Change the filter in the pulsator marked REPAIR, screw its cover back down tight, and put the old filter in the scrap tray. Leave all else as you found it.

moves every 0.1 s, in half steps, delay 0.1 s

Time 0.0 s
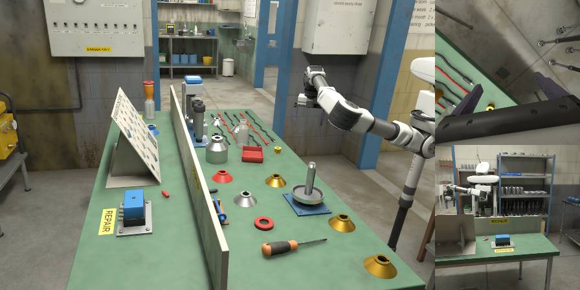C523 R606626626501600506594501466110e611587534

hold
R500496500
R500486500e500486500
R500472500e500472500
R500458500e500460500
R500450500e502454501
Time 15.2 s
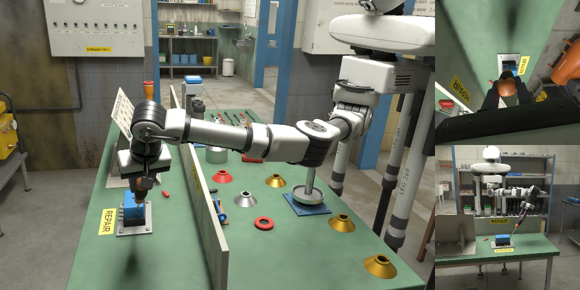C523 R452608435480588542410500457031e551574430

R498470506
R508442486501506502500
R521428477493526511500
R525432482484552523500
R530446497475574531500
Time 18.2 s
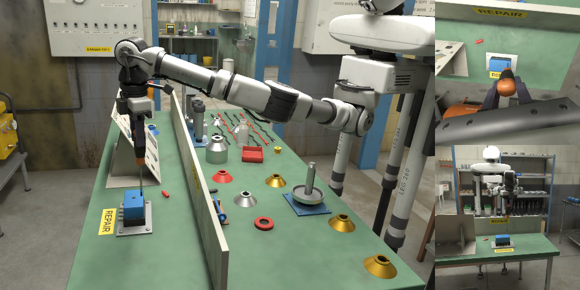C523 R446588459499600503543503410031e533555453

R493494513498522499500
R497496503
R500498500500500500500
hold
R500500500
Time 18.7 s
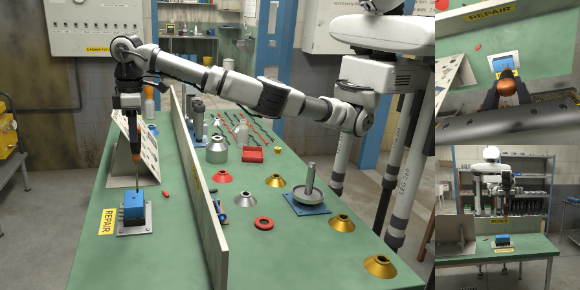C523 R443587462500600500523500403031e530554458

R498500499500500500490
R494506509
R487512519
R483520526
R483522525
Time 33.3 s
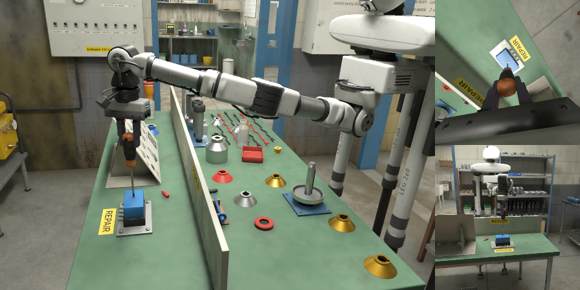C523 R439594467500600500401500513031e527556462

R498506499500374500500
R498506499500374500500
R498504499500382500500
R498496499500422500500
R498490499500476500500
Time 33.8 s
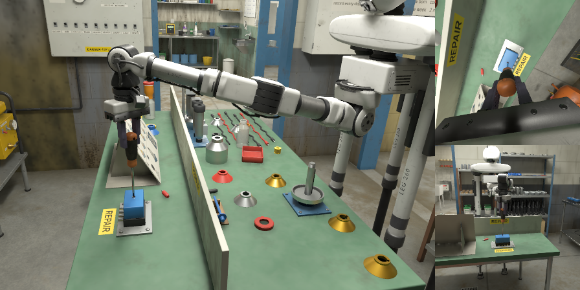C523 R439594467500600500442500419031e527555463

R500488500500542500500
R500492500500592500500
R501498498500616500500
R501502498500622500500
R501500498499624502500
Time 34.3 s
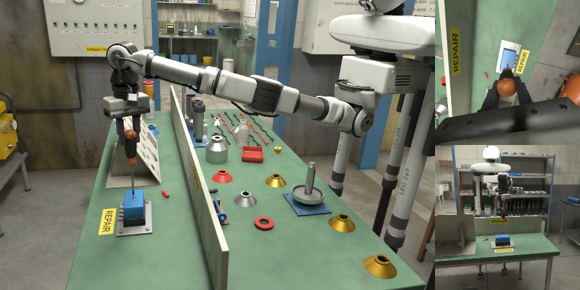C523 R439592467500600500415500448031e527555464

R500498500499624502500
R500498500500624500500
R498500499500622500500
R498500499500622500500
R498500499500624500500
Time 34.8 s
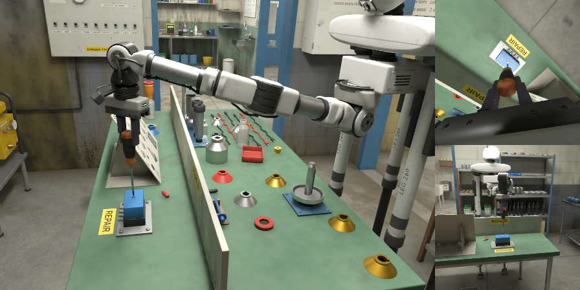C523 R439592467500600500415500553031e527555463

R499500502500624500500
R499500502500624500500
R500498500500624500500
R500498500502624501500
R499500502502622501500
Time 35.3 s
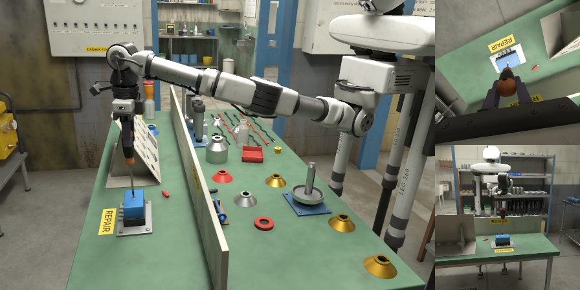C523 R439592467500600500508500600031e527556464

R500500500500622500500
R500500500500624500500
R500500500500624500500
R499500502500624500500
R499498502500624500500
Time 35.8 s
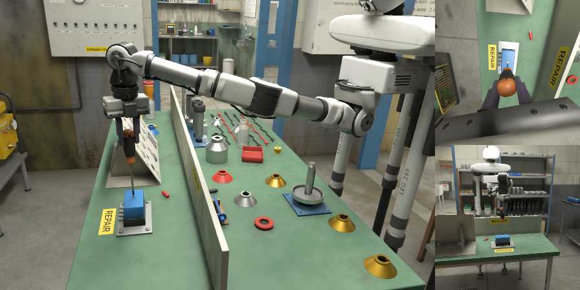C523 R439592467500600500592500538031e526556464

R501498502500622500500
R502502501500614500500
R501510498500574500500
R500516500500530500500
R500512500500506500500
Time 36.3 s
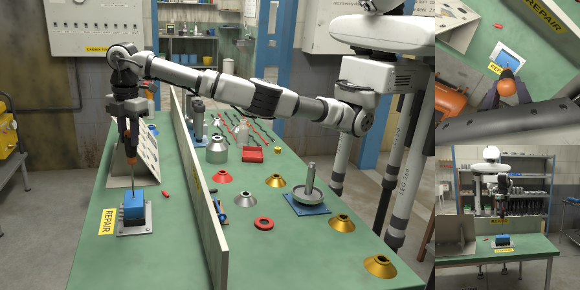C523 R439593467500600500584500446031e526557464

hold
hold
hold
R498506499500450500500
R498506499500402500500
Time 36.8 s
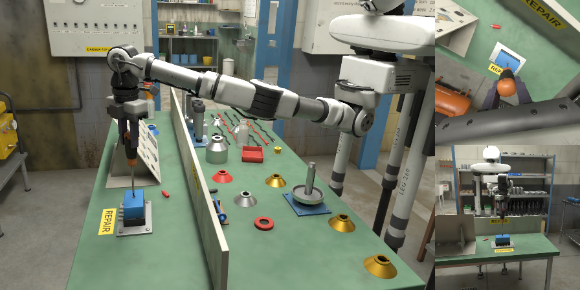C523 R439594467500600500584500445031e527557463

R498506499500378500500
R498506499500374500500
R498506499500374500500
R498506499500374500500
R498506499500374500500
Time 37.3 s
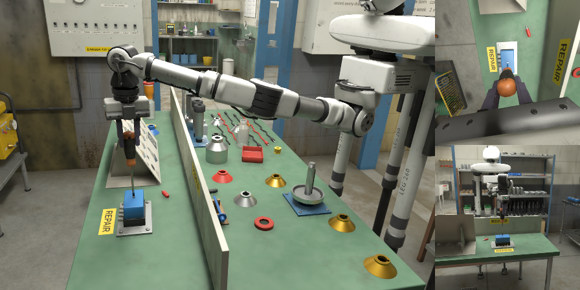C523 R439594467500600500589500546031e527557463

R498506499500374500500
R498506499500374500500
R498506499500374500500
R500506500500374500500
R500506500500374500500
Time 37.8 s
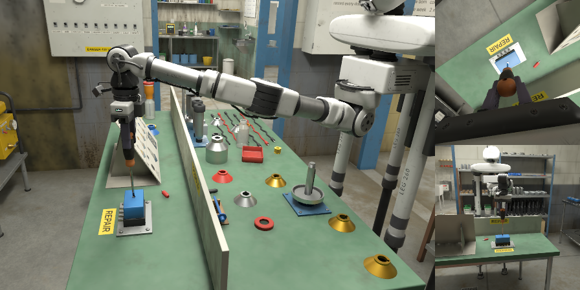C523 R439593467500600500510500600031e527556463

R500506500500374500500
R498506499500374500500
R500506500500374500500e499504496
R500506500500374500500
R500506500500374500500
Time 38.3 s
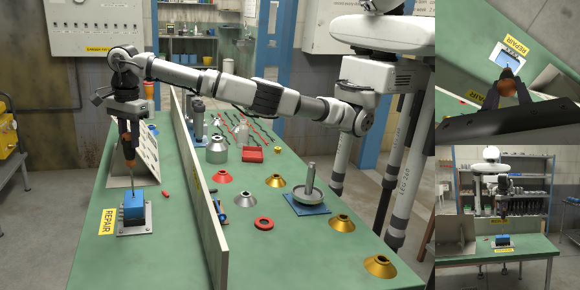C523 R439593467500600500410500544031e527556463

R498506499500374500500
R498506499501374498500
R498506499501374498500
R500506500500374500500
R499504502500382500500
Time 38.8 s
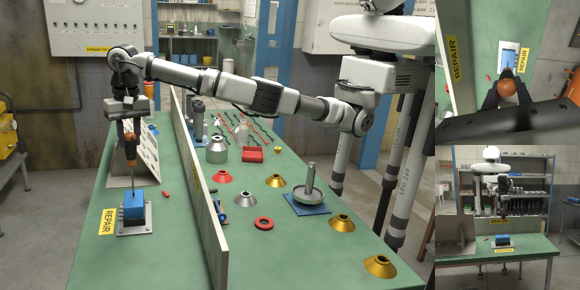C523 R439593467500600500420500440031e527555463

R500496500500422500500
R498490499501474498500
R500488500500542500500
R500494500500592500500
R501498498499618502500
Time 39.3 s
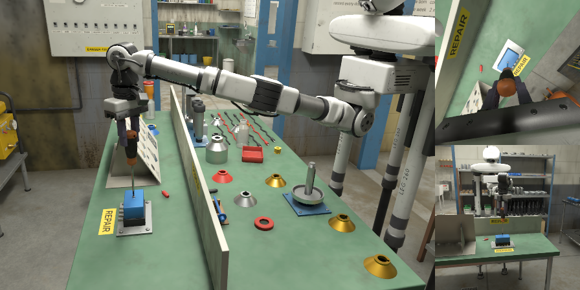C523 R439592467500600500436500423031e527554464

R500500500500622500500
R500500500500624500500
R500500500500624500500
R498500499499624502500
R498498499499622502500
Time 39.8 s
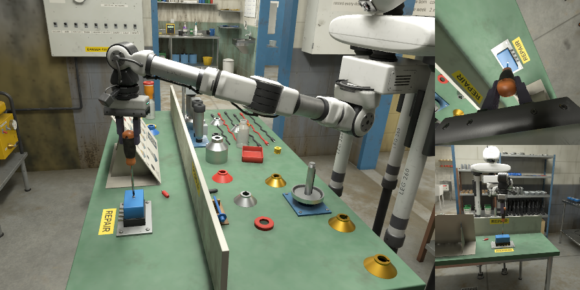C523 R439592467500600500401500511031e527555464

R498498499500622500500
R500500500500624500500
R500500500500624500500
R500500500500624500500
R498498499500622500500
